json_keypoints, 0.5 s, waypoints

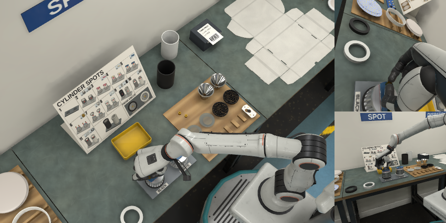R 512 353 87, 0 0 -100, 59 81 0, 0, tips 25 52 154, 26 79 156, 10 62 94, -14 58 84, -30 58 75. Base. Camera 214 678 1566, 26 -36 -89, -76 -65 4
{"arm": {"points": [511.3, 353.1, 207.4, 505.8, 344.6, 87.4, 517.6, 360.7, 87.4], "thumb": [24.5, 51.5, 154.0], "index": [26.0, 79.2, 156.3], "middle": [9.5, 62.4, 93.6], "ring": [-13.9, 58.1, 83.6], "little": [-30.3, 57.7, 75.4]}, "base": [0.0, 0.0, 0.000]}

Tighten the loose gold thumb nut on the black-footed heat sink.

{"arm": {"points": [509.8, 351.9, 207.4, 501.1, 346.1, 87.4, 519.2, 356.6, 87.4], "thumb": [25.6, 58.7, 150.8], "index": [27.9, 72.3, 152.3], "middle": [9.5, 63.4, 89.6], "ring": [-14.8, 60.7, 79.3], "little": [-30.3, 58.7, 72.4]}, "base": [-0.1, -0.3, 0.000]}
